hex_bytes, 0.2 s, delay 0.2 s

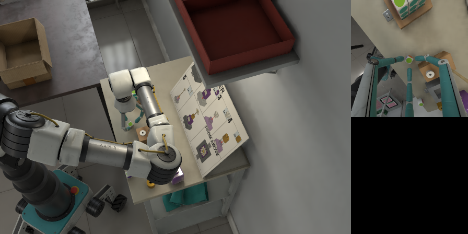R -201 1349 726, 0 100 0, 73 0 -68, 36, tips 0 -25 200, 21 12 200, -21 12 199. Camera 1389, -1 87 49, 100 1 0

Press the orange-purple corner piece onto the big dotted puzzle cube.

8037FE825800800800D348008367FF7CC7E58018287E7801
